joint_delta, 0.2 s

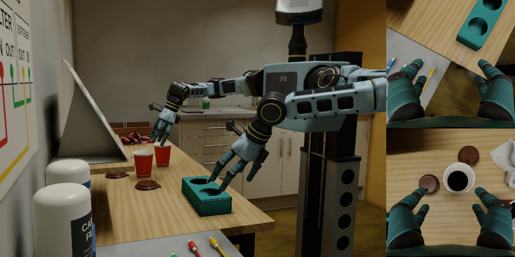R joints 64 76 -68 121 64 -73 142, 494 -309 170, 43 -2 -90, -9 -100 -2, 89, tips 19 -53 131, 19 52 132, -19 53 132, -19 -52 131. L joints 24 91 -34 129 -82 54 -119, 401 247 161, 24 -44 -86, -88 -47 0, 99, tips 18 58 131, 19 -58 131, -19 -58 131, -19 58 131. Torso joints 675. Base. Camera 751 1012 415, -30 -94 -15, -95 30 1

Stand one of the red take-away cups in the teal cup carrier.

R528483457474450494564509t500496500i500505500m500505500r500495500 L501501501500502501500501t500501500i500499500m500500500r500500500 B500500500
